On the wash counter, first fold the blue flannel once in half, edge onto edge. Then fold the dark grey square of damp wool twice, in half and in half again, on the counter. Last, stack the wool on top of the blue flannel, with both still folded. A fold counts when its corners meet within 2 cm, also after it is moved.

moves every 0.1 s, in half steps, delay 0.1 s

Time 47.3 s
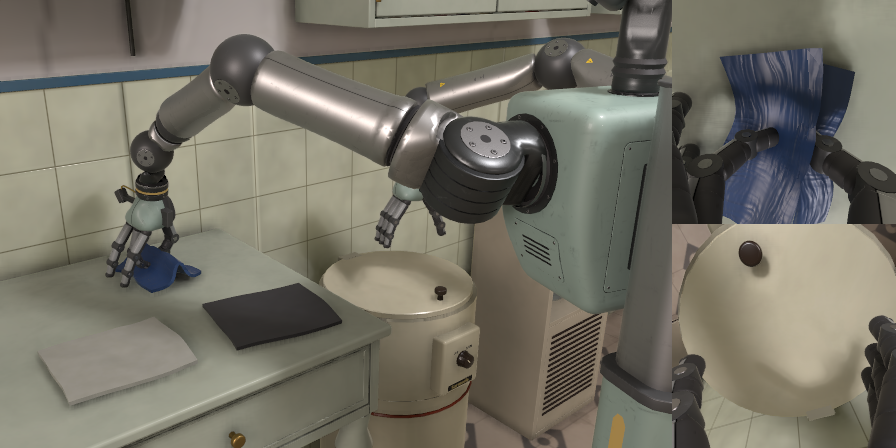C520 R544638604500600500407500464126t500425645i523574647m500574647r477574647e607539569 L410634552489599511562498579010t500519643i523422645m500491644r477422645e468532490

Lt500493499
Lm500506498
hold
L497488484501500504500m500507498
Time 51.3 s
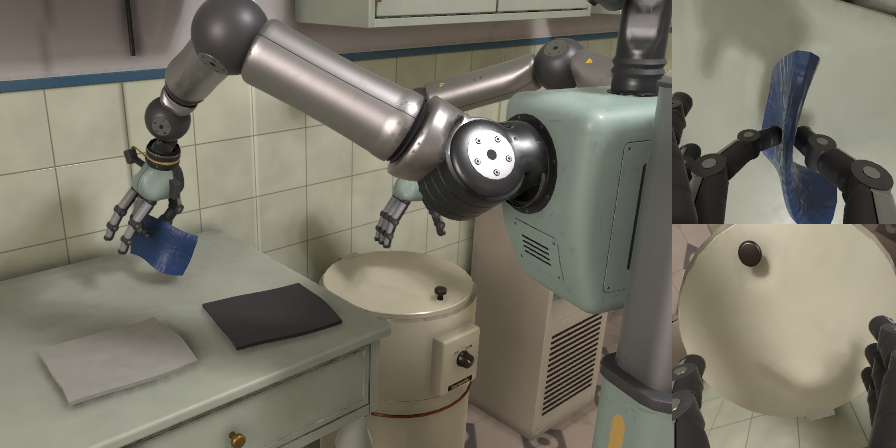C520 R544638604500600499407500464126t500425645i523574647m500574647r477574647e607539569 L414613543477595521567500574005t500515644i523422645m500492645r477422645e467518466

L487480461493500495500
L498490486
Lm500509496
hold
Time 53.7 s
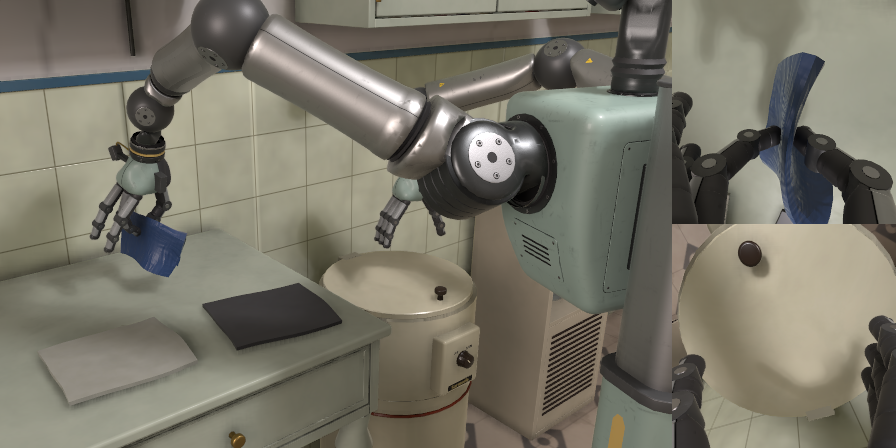C520 R544638604500600500407500464126t500425645i523574647m500574647r477574647e607539569 L412610537480597517567500574005t500515644i523422645m500492645r477422645e468516464

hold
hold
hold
L504496499498500501500
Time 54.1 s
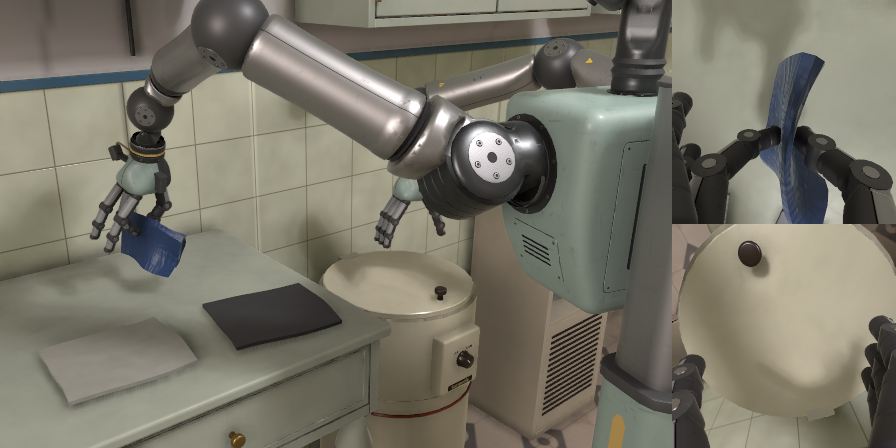C520 R544638604500600500407500464126t500425645i523574647m500574647r477574647e607539569 L412610537480597517567500574005t500515644i523422645m500492645r477422645e468516464

L505500503492496509500
L509504508484492519500
L513508515478490524500
L516512521478492524500e521500582
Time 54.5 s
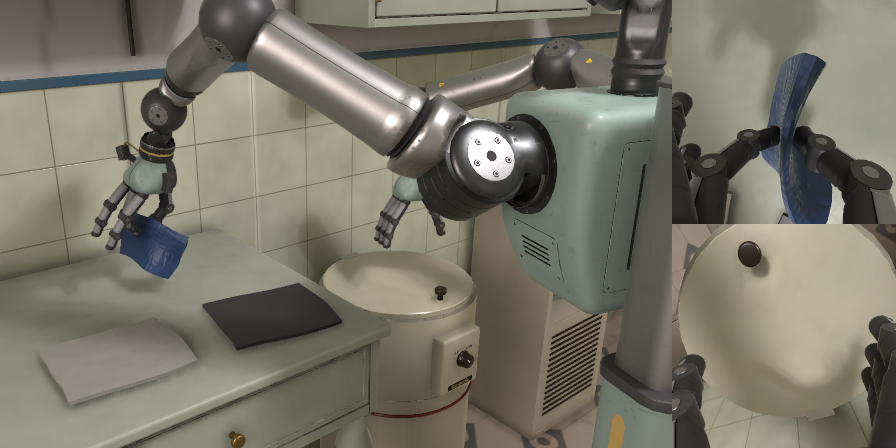C520 R544638603500600500407500464126t500425645i523574647m500574647r477574647e607539569 L413611538469595506562516577005t500515644i523422645m500492645r477422645e471513473

L517518525480492525500m500510496e517516583
L518522527481490527500t500493498e515528585
L522528534483490526500e517542593
L527534543484490524500e521554598
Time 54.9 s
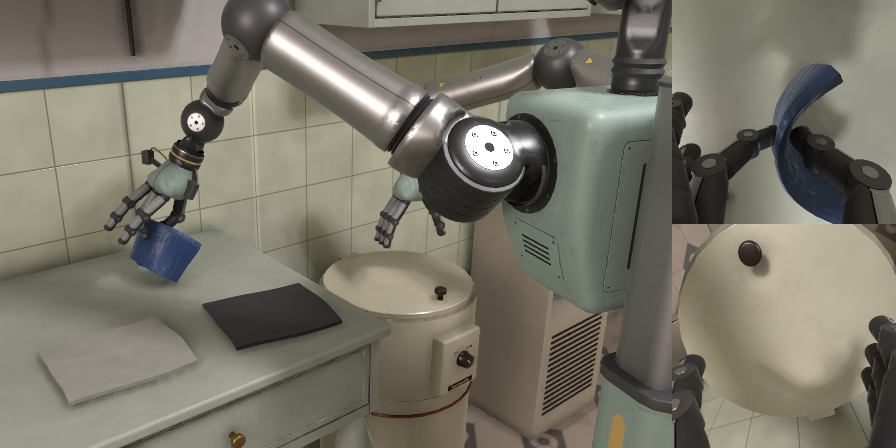C520 R544638604500600500407500464126t500425645i523574647m500574647r477574647e607539569 L415615543453588491553536577005t500514644i523422645m500491646r477422645e474516485

L526534546491492521500m500511495e520554581
L527528543499496514500m500512495e509550553
L525524542504500510500e502548536
L521522537507500508500e499544527
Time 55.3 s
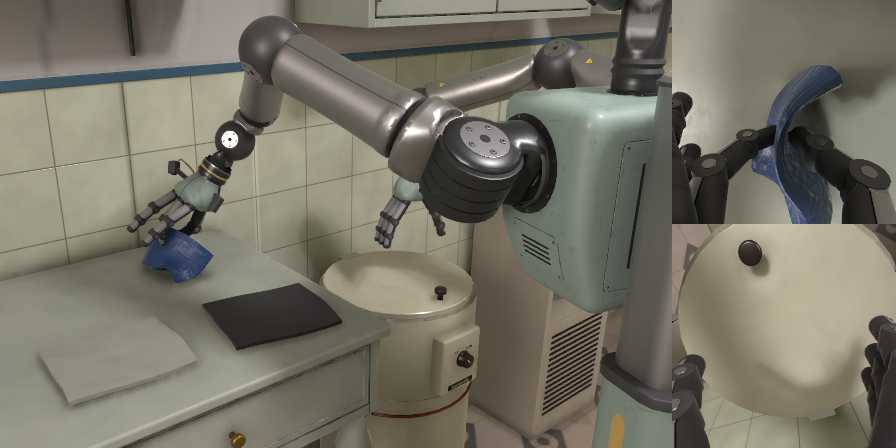C520 R544638604500600499407500464126t500425645i523574647m500574647r477574647e607539569 L421623554442580485544546577005t500514644i523422645m500491646r477422645e477529503

L514514522t500493498e502528517
L507502508e502514509
hold
L503496497
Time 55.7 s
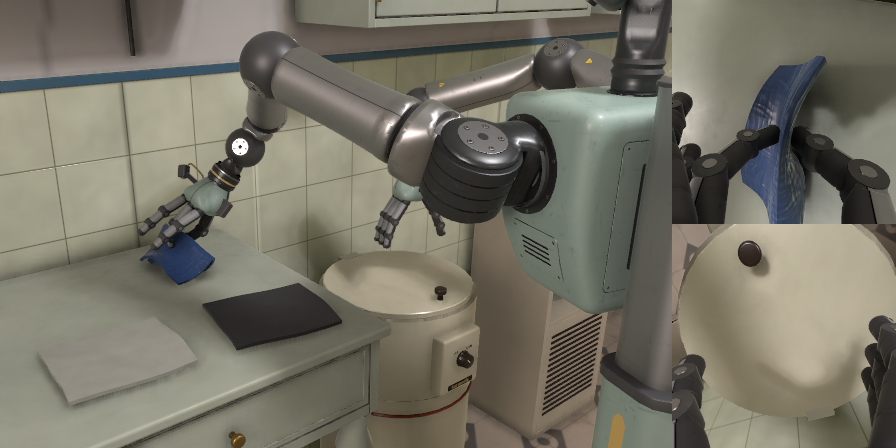C520 R544638604500600500407500464126t500425645i523574647m500574647r477574647e607539569 L422625558441579486543546578005t500513644i523422645m500491646r477422645e477532504

Lt500493497
hold
L504500502504502499500
L510508505509506495500
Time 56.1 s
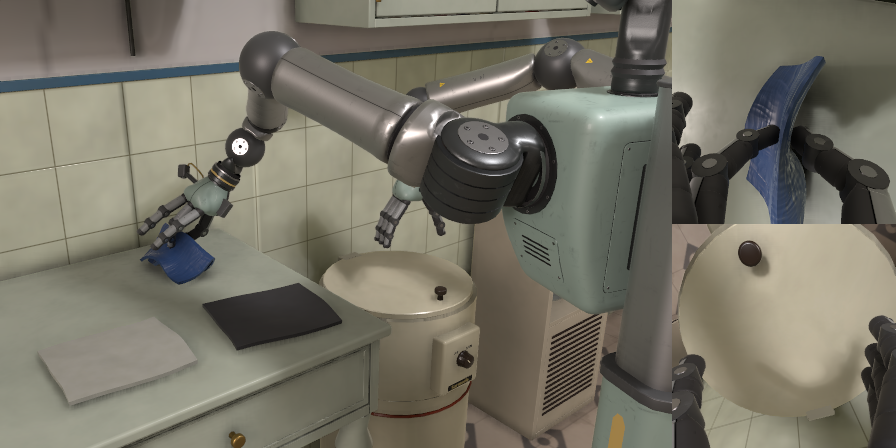C520 R544638604500600499407500464126t500425645i523574647m500574647r477574647e607539569 L422625558441580488544544578005t500513644i523422645m500491646r477422645e476532503

L512514508514508488500
L512516508518510484500m500513495
L512516508518510484500
L512510508517510486500
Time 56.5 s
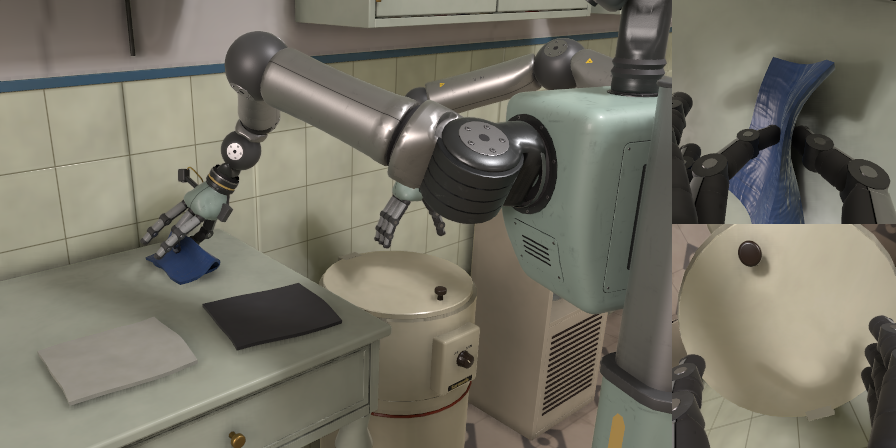C520 R544638603500600500407500464126t500425645i523574647m500574647r477574647e607539569 L425629560449586501553530579005t500514645i523422645m500491646r477422645e471532495

L509506508514508488500
L505502503508504493500
hold
hold
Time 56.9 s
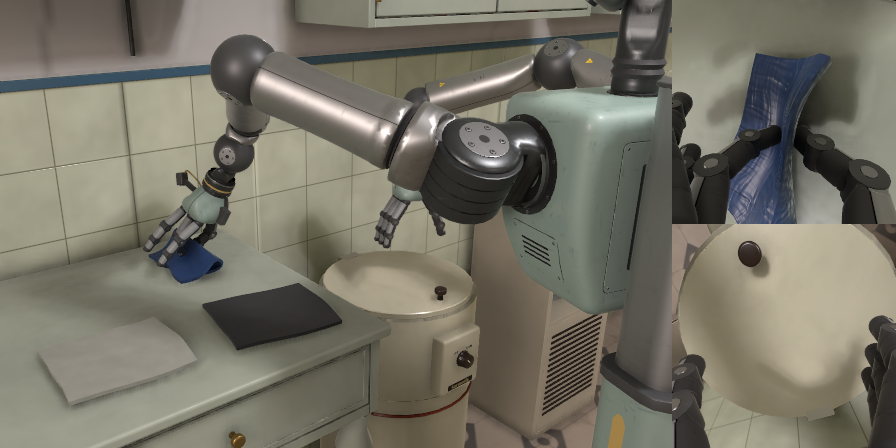C520 R544638604500600500407500464126t500425645i523574647m500574647r477574647e607539569 L426631562454589508557522579005t500515645i523422645m500492646r477422645e468532490

L504496499502502499500m500511495
L506496500503502497500t500501500i500496498m500500499r500496498
L507498505503502497500t500525504i500486492m500473505r500486492
L508498506503502497500t500546501i500480488m500450502
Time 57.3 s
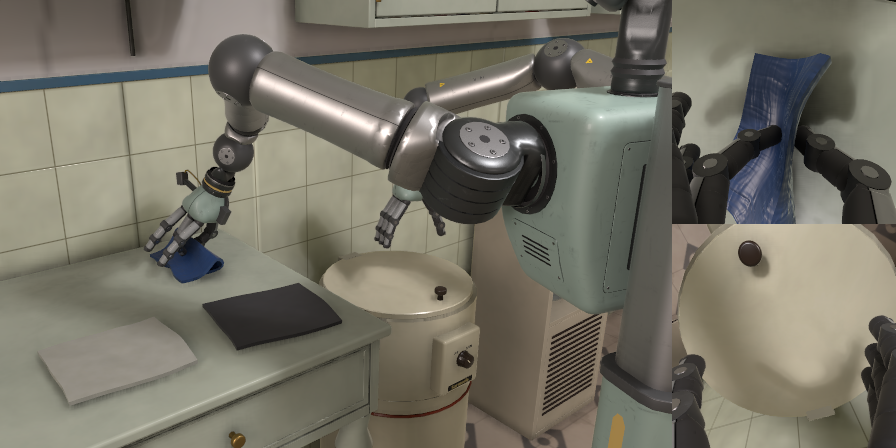C520 R544638603500600500407500464126t500425645i523574647m500574647r477574647e607539569 L426631562456589510559520578014t500519646i523418643m500487647r477418643e468532489

L511498506503502497500t500544500i500483489m500450500r500483489
L512496508503502497500t500533497i500488491r500485489
L513496509505502496500i500493494m500485497r500490492
L515498511506504495500
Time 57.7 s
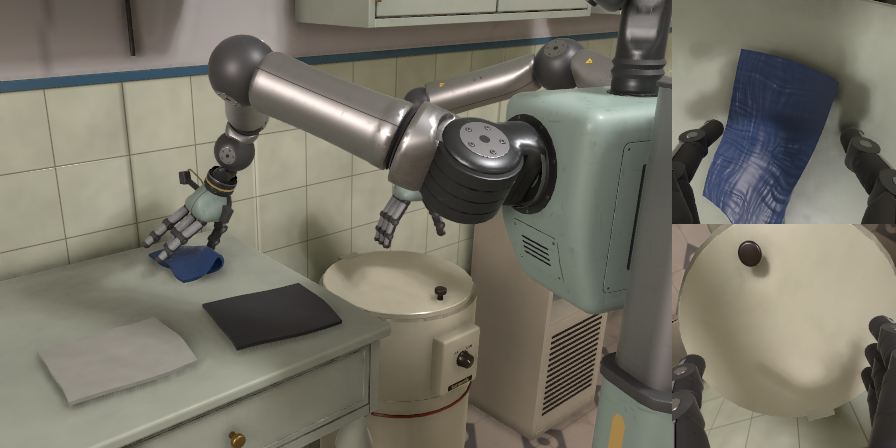C520 R544638604500600499407500464126t500425645i523574647m500574647r477574647e607539569 L429630565458590514560516578105t500562646i523400631m500439647r477399631e468532489

L516498512506504495500r500498498
L519498516506504495500
L520498520506504495500
L521498521506504495500
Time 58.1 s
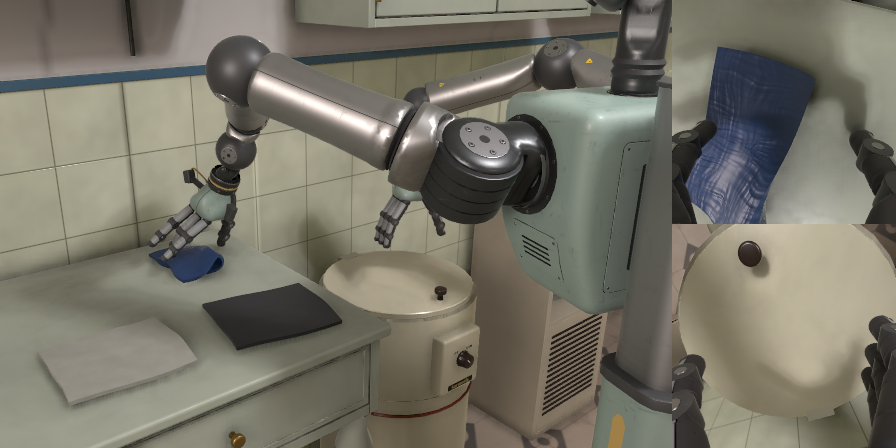C520 R544638604500600500407500464126t500425645i523574647m500574647r477574647e607539569 L432631568463591519563510577109t500565645i523398629m500437647r477398629e467532488

L523498520506504495500
L523498520506504495500e497512503
L520498517506504495500e497512503
L517498517506504495500
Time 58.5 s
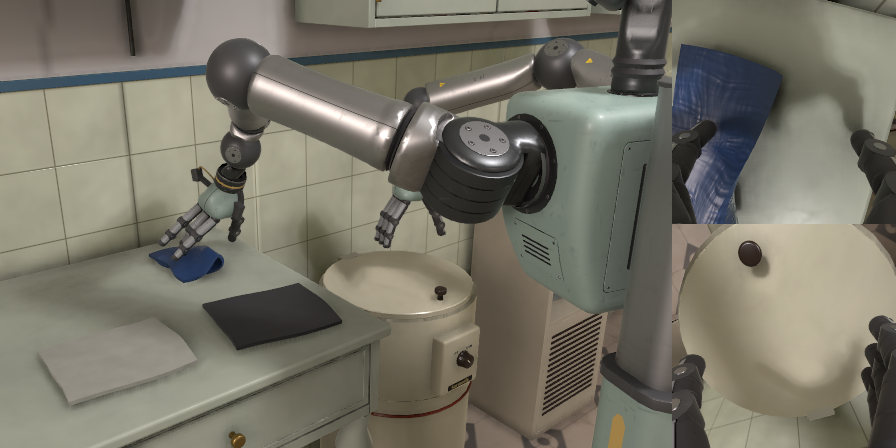C520 R544638604500600500407500464126t500425645i523574647m500574647r477574647e607539569 L436631573467591524566504575110t500565645i523398629m500437647r477398629e467534488

L519498516506502495500
L516492512505502496500
L513472509
L512450508
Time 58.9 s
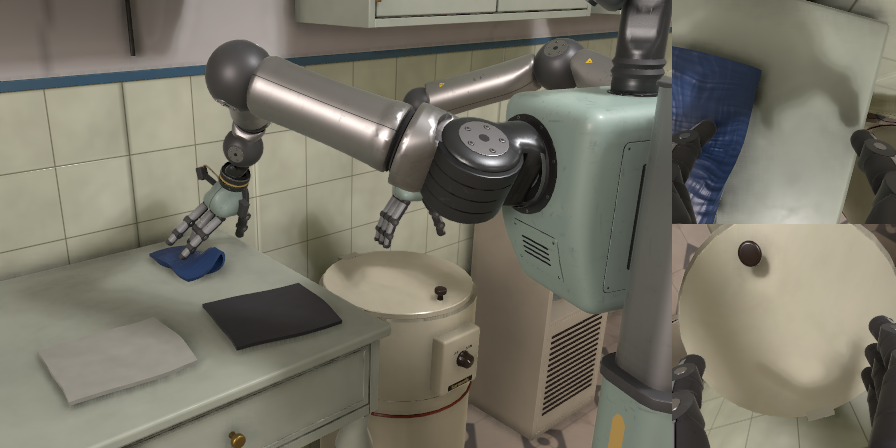C520 R544638604500600499407500464126t500425645i523574647m500574647r477574647e607539569 L439629576470591527567500574110t500565645i523398629m500437647r477398629e467533488

L506446500499500498500
L498458489497500497500
L488466476496500495500
L479472463495500494500
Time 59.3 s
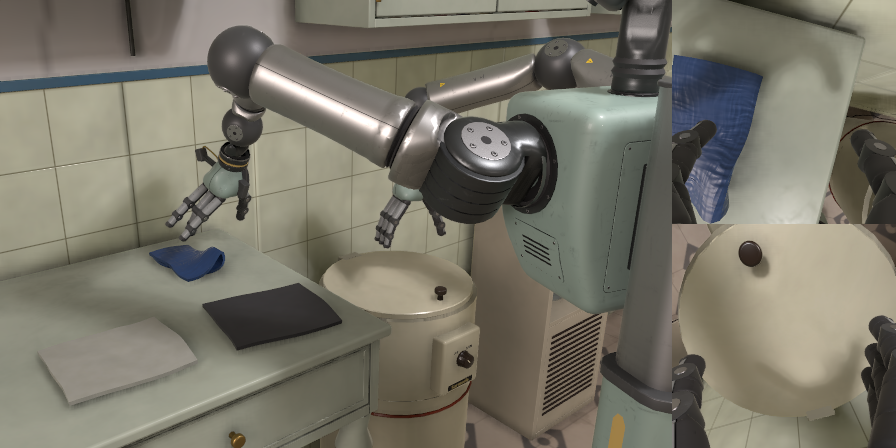C520 R544638604500600499407500464126t500425645i523574647m500574647r477574647e607539569 L439620576471592526567500574110t500565645i523398629m500437647r477398629e468529487

L471474451495500494500e488500471
L463478439493500495500e484504461
L456486427496500495500
L453490424496498495500
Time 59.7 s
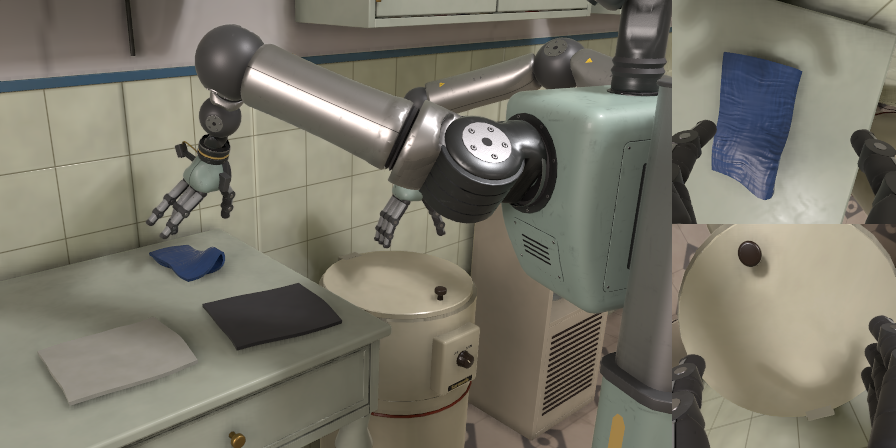C520 R544638604500600499407500464126t500425645i523574647m500574647r477574647e607539569 L430615562476594523567500574110t500565645i523398629m500437647r477398629e464528475

L471494448
hold
L504498499
hold
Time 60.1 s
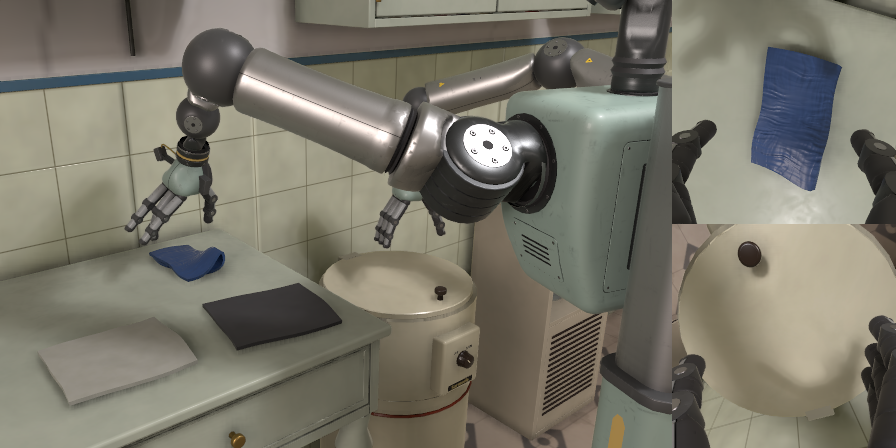C520 R544638604500600499407500464126t500425645i523574647m500574647r477574647e607539569 L426615556477595521567500574110t500565645i523398629m500437647r477398629e463529471

hold
hold
L502496496
L500496497
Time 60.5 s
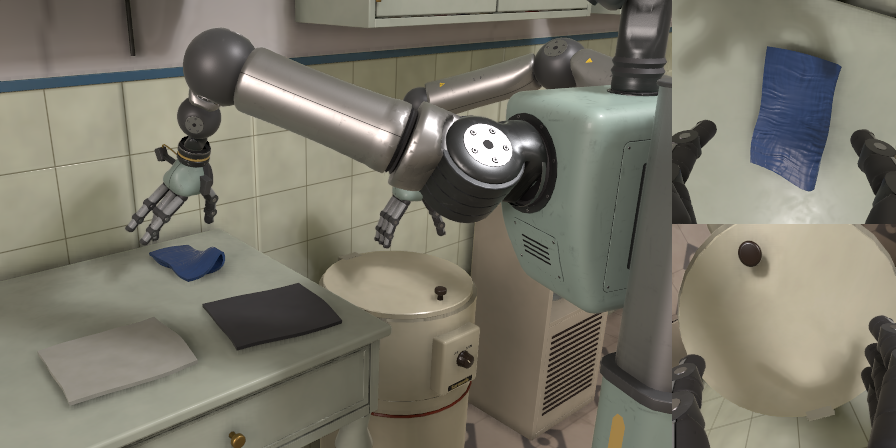C520 R544638603500600500407500464126t500425645i523574647m500574647r477574647e607539569 L426615556477595521567500574110t500565645i523398629m500437647r477398629e463529471

hold
hold
hold
L502502499500486497500t500496500m500503500
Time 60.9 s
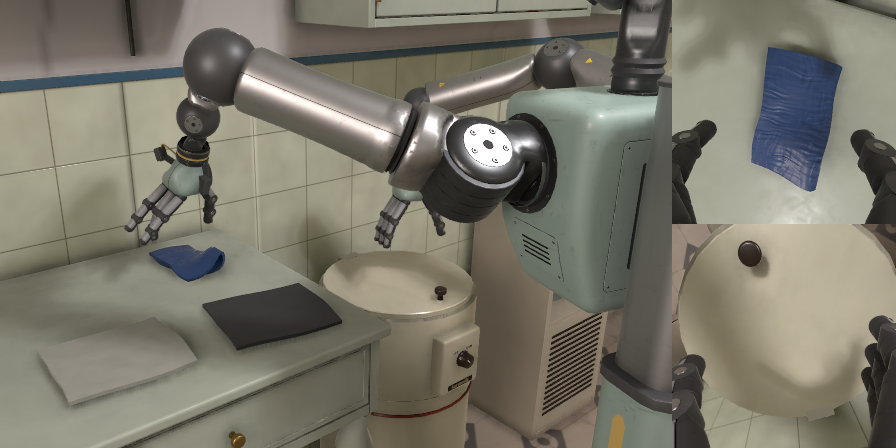C520 R544638604500600499407500464126t500425645i523574647m500574647r477574647e607539569 L426615556477595521567500574110t500565645i523398629m500437647r477398629e463529471

L499508498499472493500t500492500m500506500
L499510498501468492500t500490500m500509500
L499508498501466492500t500490500m500511500
L497508497499466493500m500511500
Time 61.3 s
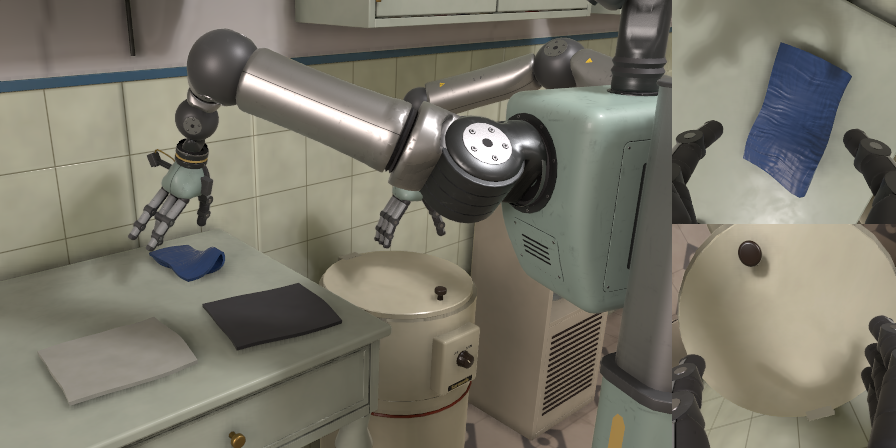C520 R544638604500600499407500464126t500425645i523574647m500574647r477574647e607539569 L425617556478596516548496588092t500556645i523398629m500446647r477398629e464529475

L497508497499466493500t500494500m500511500
L499508498501466492500t500495500m500511500
L497508500502466493500t500493500m500512500e509504532
L499508498502466493500t500492500m500505500
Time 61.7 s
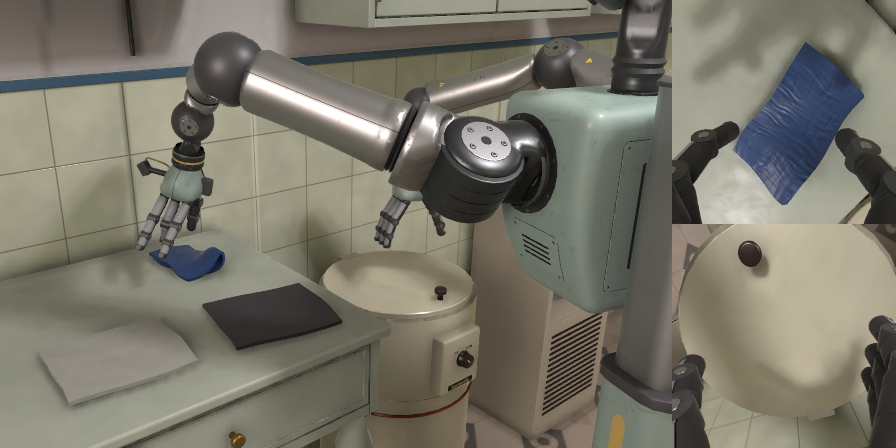C520 R544638604500600500407500464126t500425645i523574647m500574647r477574647e607539569 L424620555481598510523495597073t500550646i523398629m500459647r477398629e465530481

L497508497501466492500t500491500m500505500
L497510497499468493500t500491500m500504500
L497510497499468493500t500492500
L497510497501466492500t500501499e510508533
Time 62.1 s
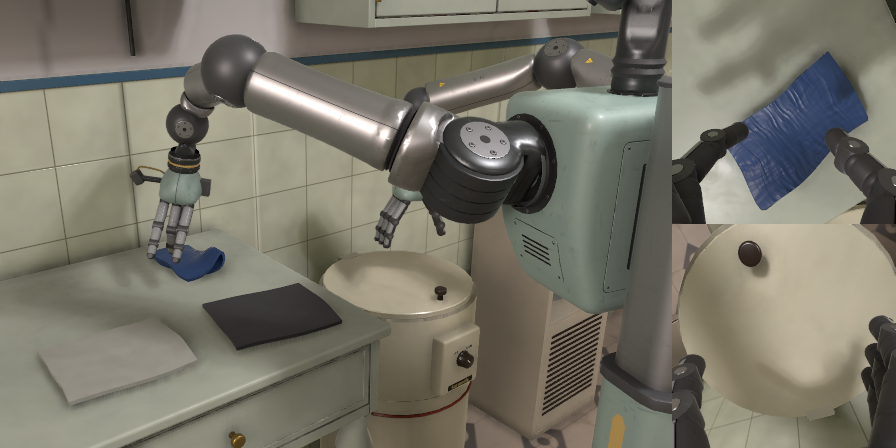C520 R544638604500600500407500464126t500425645i523574647m500574647r477574647e607539569 L423623555485599505497494600059t500541646i523398629m500464647r477398629e466532486

L499508498501466492500t500497499i500502502m500508499r500502502
L497508497501466492500i500499500m500501500r500499500
L497508497502466493500t500498500m500502500
L497508497500466494500t500497500m500497500e511512531
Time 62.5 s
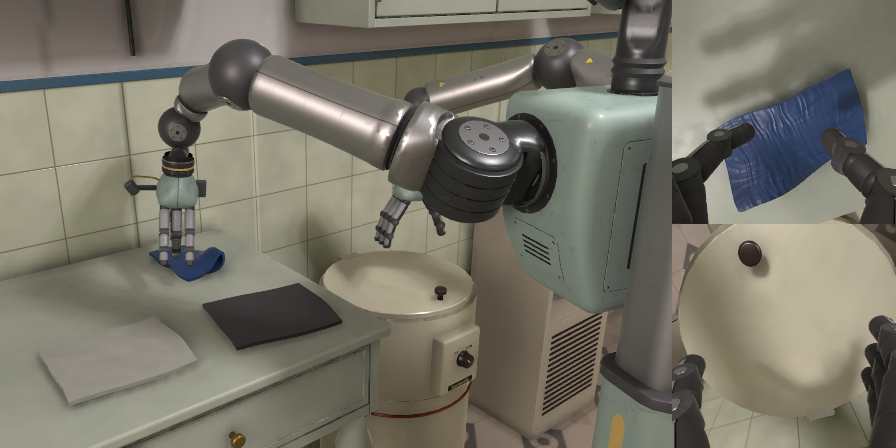C520 R544638604500600500407500464126t500425645i523574647m500574647r477574647e607539569 L422625555490599503474495596053t500539645i523397629m500468646r477397629e468534490

L497508497499466493500t500497500e513514534
L499510498501466492500e512520535
L497510497501466492500e511520531
L497508497501468492500e512512526
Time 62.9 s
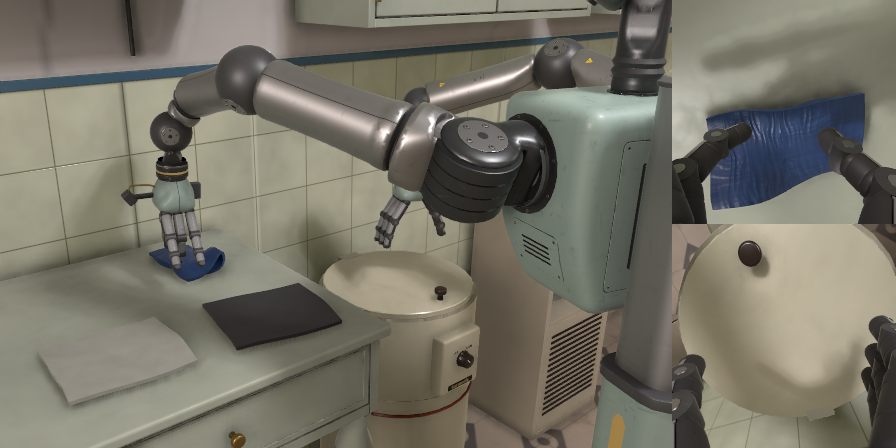C520 R544638604500600499407500464126t500425645i523574647m500574647r477574647e607539569 L421628555496600500447498585053t500537645i523399630m500466646r477399630e470537496

L497506497500470494500e514506525
L500502497500480497500
L502498499
hold
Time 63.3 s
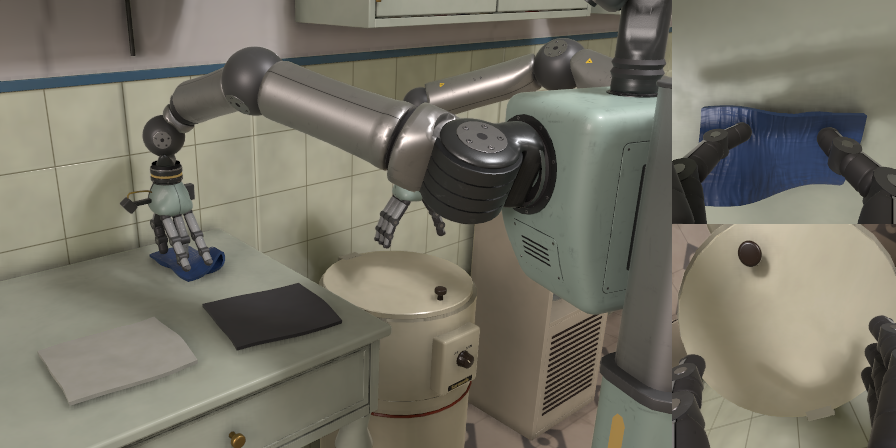C520 R544638604500600499407500464126t500425645i523574647m500574647r477574647e607539569 L420629555500600500435500576053t500537645i523399630m500466646r477399630e471537498

hold
hold
hold
L506498498
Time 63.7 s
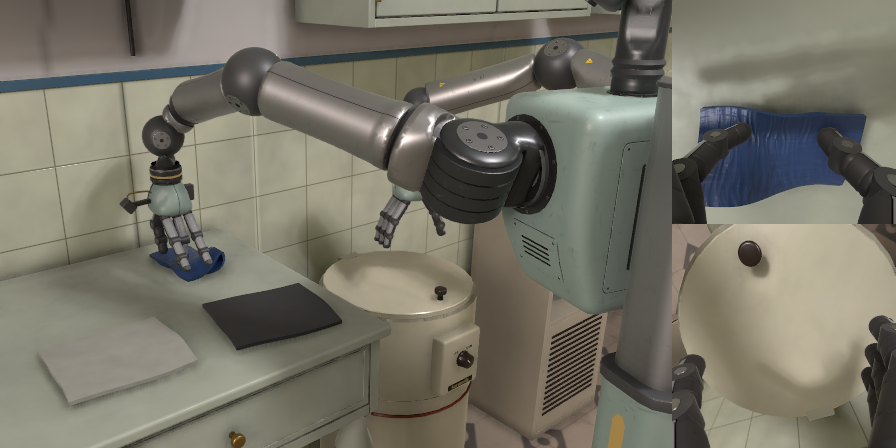C520 R544638604500600500407500464126t500425645i523574647m500574647r477574647e607539569 L420629555499600500435500576053t500537645i523399630m500466646r477399630e471537498

hold
hold
hold
L504500499
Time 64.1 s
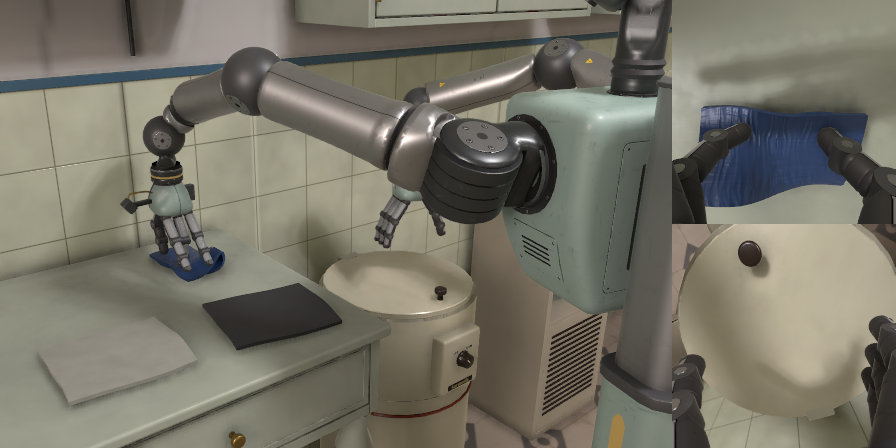C520 R544638604500600500407500464126t500425645i523574647m500574647r477574647e607539569 L420629555499600500435500576053t500537645i523399630m500466646r477399630e471537498

L504504499
L503506497
L503508497e505504512
L503510497e505502509
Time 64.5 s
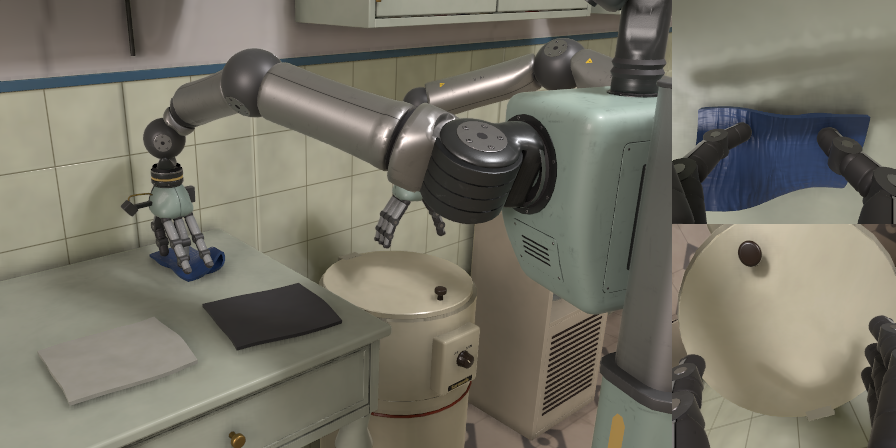C520 R544638604500600499407500464126t500425645i523574647m500574647r477574647e607539569 L420631555500600500435500576053t500537645i523399630m500466646r477399630e471537498

L503508497e504504507
L503508497e502508509
L503510497502500499500e502508509
L503498497500500500500e502508509
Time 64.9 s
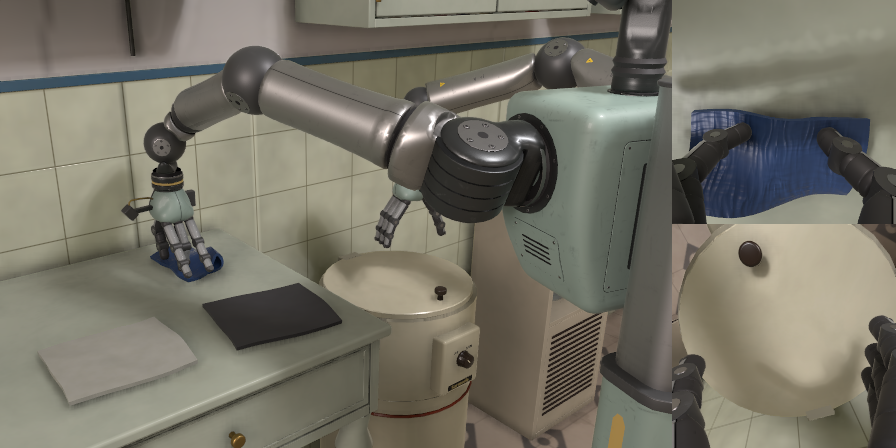C520 R544638603500600500407500464126t500425645i523574647m500574647r477574647e607539569 L420633555500600501435499576053t500536645i523399630m500466646r477399630e471536498

Lm500499501
R502498499
hold
hold
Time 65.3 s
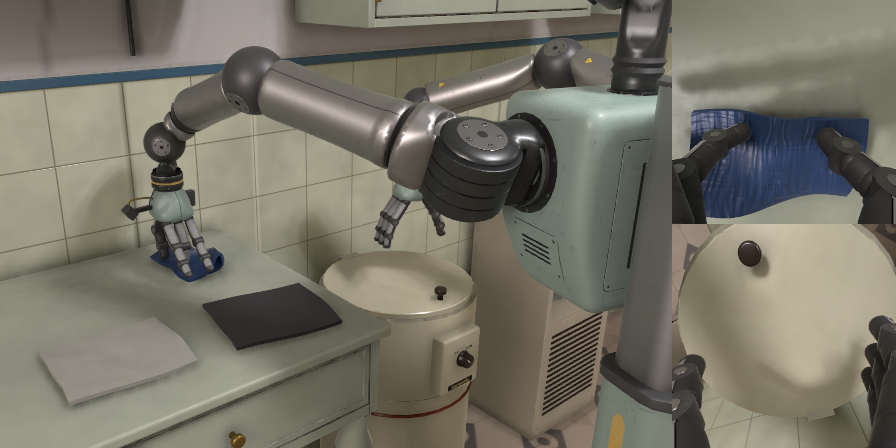C520 R544638603500600499407500464126t500425645i523574647m500574647r477574647e607539569 L420632555500600500435500576053t500536645i523399630m500466647r477399630e471537498

hold
Lt500500501
hold
L503500497
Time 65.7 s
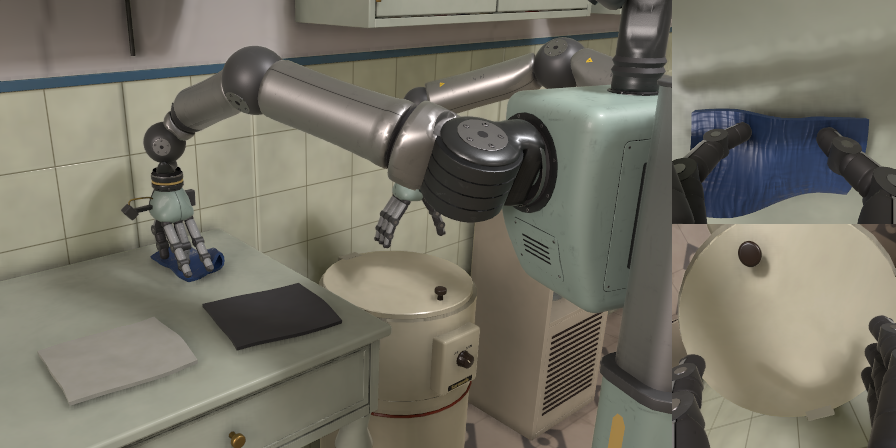C520 R544638603500600500407500464126t500425645i523574647m500574647r477574647e607539569 L420632555500600500435500576052t500536645i523399630m500466647r477399630e471537498

L503502497
Lm500498500
Lt500501500
hold
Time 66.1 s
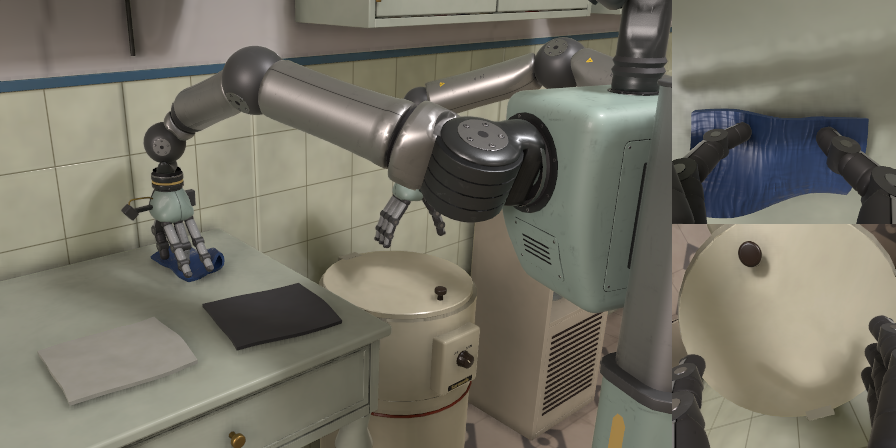C520 R544638603500600500407500464126t500425645i523574647m500574647r477574647e607539569 L420632555499600500435499576053t500536645i523399630m500466646r477399630e471537498

hold
Lt500498500m500501501
Lt500494500m500505501
L503502497t500490500m500509500
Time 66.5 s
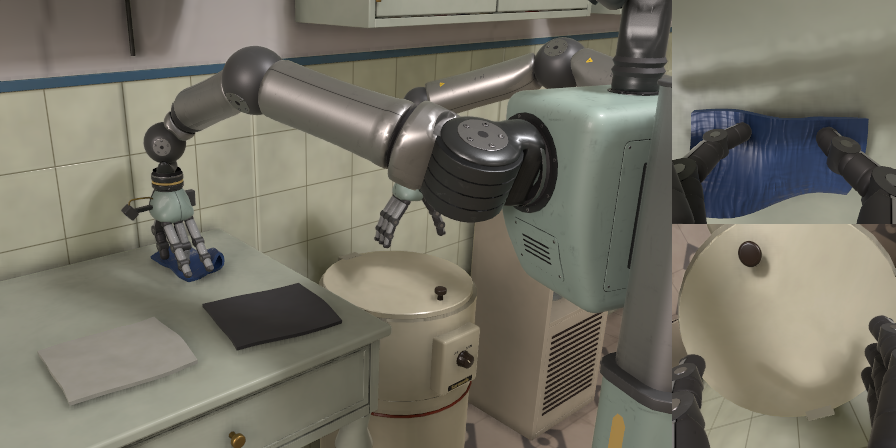C520 R544638603500600500407500464126t500425645i523574647m500574647r477574647e607539569 L420633555499600500435499576052t500536645i523399630m500466647r477399630e471537498

Lt500488500m500512500
Lt500487500m500513500
L503504497t500500499m500513499
Lt500497499m500504499r500499499
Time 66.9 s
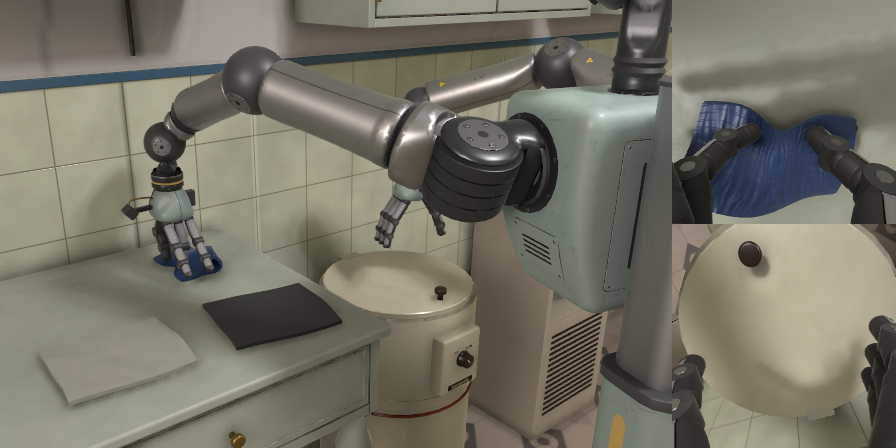C520 R544638603500600500407500464126t500425645i523574647m500574647r477574647e607539569 L420633555499600500435499576033t500527646i523399630m500476647r477399630e471537498

Lt500493498i500500499m500508497
L503502497t500489497i500503503m500511496r500503502
L503502497t500488497i500506505m500513496r500506505
Li500507505r500507506
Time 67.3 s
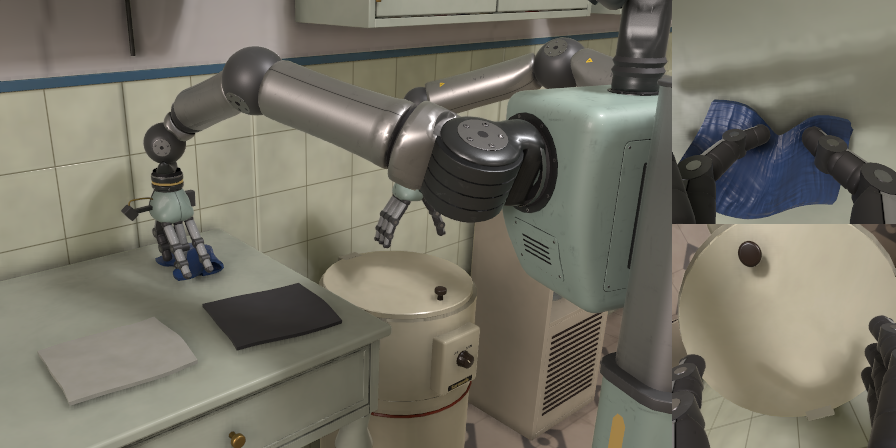C520 R544638604500600499407500464126t500425645i523574647m500574647r477574647e607539569 L420633555499600500435499576017t500520643i523402634m500486644r477404635e471537498

Lt500493499i500507505m500506499r500506504
L505500496i500507505m500504499r500504503
Lt500495500i500507504m500504500r500504502
Lt500495499i500506504m500504499r500505503
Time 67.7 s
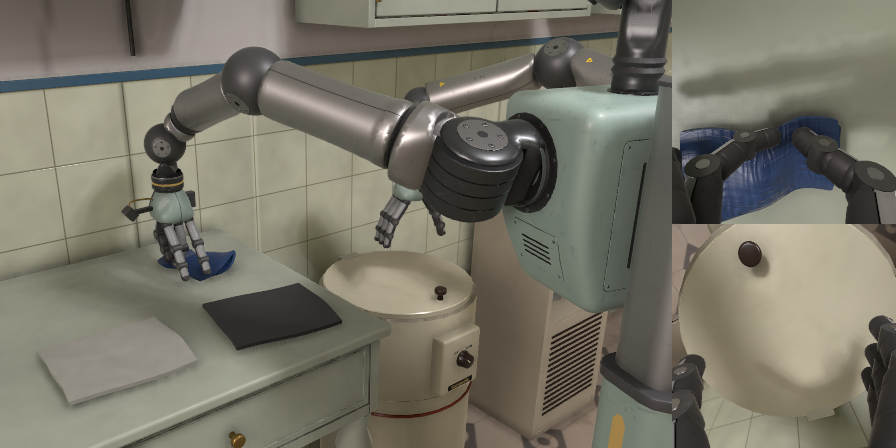C520 R544638603500600500407500464126t500425645i523574647m500574647r477574647e607539569 L420633555499600500435499576007t500515643i523411640m500491643r477410639e471537498

Lt500495499i500505503m500504499r500503502
Lt500495499i500505503m500504499r500505503
Lt500495499i500503501m500504499
Li500502501m500504499r500502501
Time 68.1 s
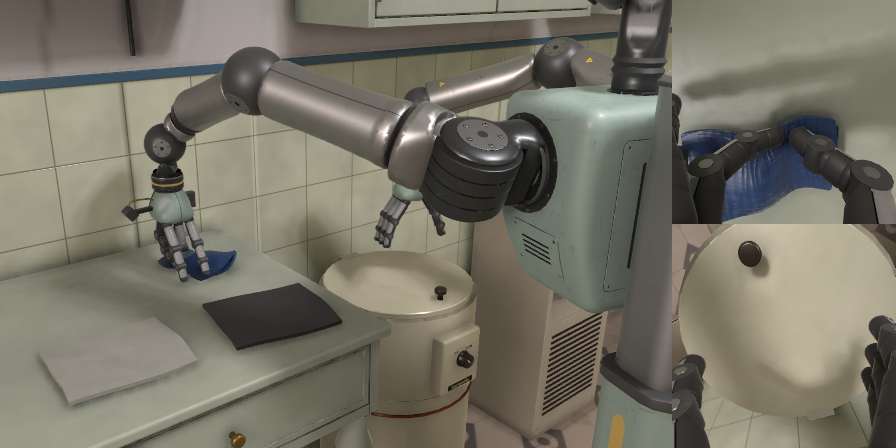C520 R544638603500600500407500464126t500425645i523574647m500574647r477574647e607539569 L420633555499600500435499576003t500513643i523417643m500492643r477415642e471537498

Li500502501r500502501
Lt500497500i500503501m500502500r500502501
Lt500498500i500502501m500500501
L503486497t500503501i500496498m500496502r500497498
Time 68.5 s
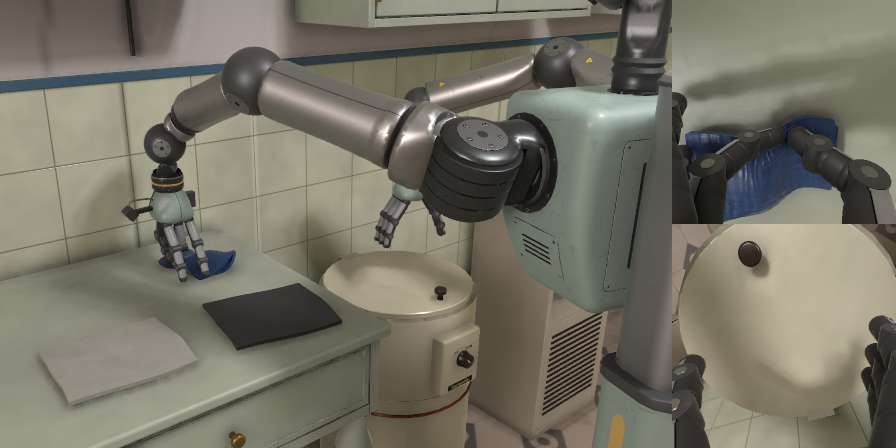C520 R544638603500600500407500464126t500425645i523574647m500574647r477574647e607539569 L420633555499600500435499576001t500512643i523420644m500493643r477416643e471537498

L502468496t500512502i500486492m500486503r500489493
L495456491t500519502i500482488m500479503r500487491
L488454484t500517501i500484489m500481501r500487491
L485464471i500490492m500488500r500489491
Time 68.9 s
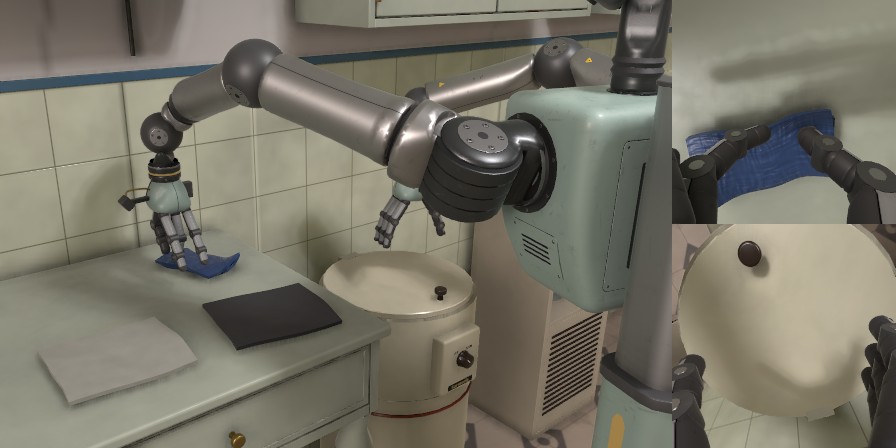C520 R544638603500600499407500464126t500425645i523574647m500574647r477574647e607539569 L419627553500600500435500576028t500523645i523405636m500478647r477406636e471534497

L487476461t500506500i500494495r500493494
L494486468m500498500
L500494487r500497497
L503498497500500500500i500499499
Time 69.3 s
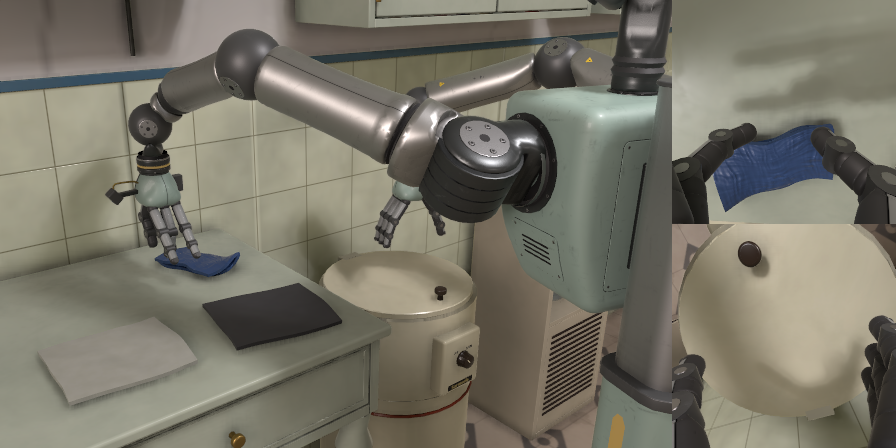C520 R544638603500600500407500464126t500425645i523574647m500574647r477574647e607539569 L416622547500600500435499576044t500532645i523398629m500470646r477400632e470530493

hold
L506498498500502500500t500499500m500501500r500497497
L519496497501512502500
L534496497501526504500t500496499i500501501m500505499r500498498
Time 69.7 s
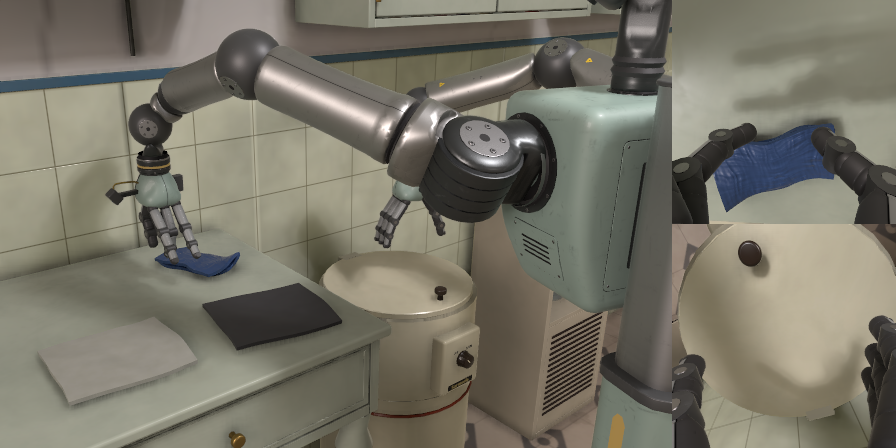C520 R544638604500600499407500464126t500425645i523574647m500574647r477574647e607539569 L417623548500600500436499577043t500531645i523398629m500470646r477401632e470530492

L544496499501536504500t500499500i500500499m500500501r500497497
L544496499503536503500m500499500
L540498497503536503500t500497500i500501500m500504500r500497497
L536498498501534504500t500499500i500499499m500501500r500496496
